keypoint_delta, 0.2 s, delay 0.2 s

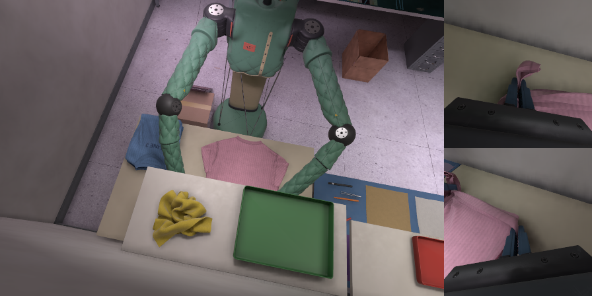R -58 1404 86, 50 63 -59, -80 7 -60, 4. L 282 1403 26, -14 64 -75, -98 -1 18, 5. Camera 1434, 3 93 38, 100 -4 0

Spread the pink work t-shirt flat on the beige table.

R499501496496499497504498503 L499501496505500498495500500
